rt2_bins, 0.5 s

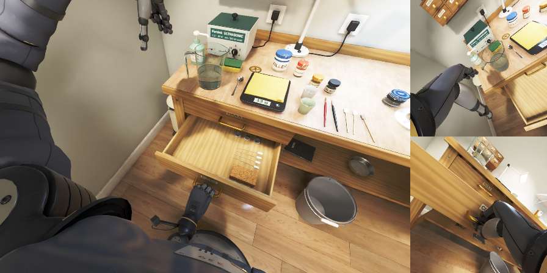R 328 137 23, 69 0 -72, 72 0 69, 0, tips 15 45 122, 22 52 126, 4 47 124, -12 49 121, -27 59 109. L 514 353 485, 0 0 -100, -100 0 0, 96, tips 15 12 123, 21 -106 124, 4 -106 125, -13 -107 122, -28 -104 102. Camera 119 31 673, 56 25 -79, 41 -91 0

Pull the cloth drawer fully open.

0 84 129 128 128 124 128 255 128 128 128 128 128 128 128 128 128 128 126 127 128 129 128 128 128 128 128 128 128 0 128 128 128 128 128 128 128 128 128 128 128 128 128 128 128
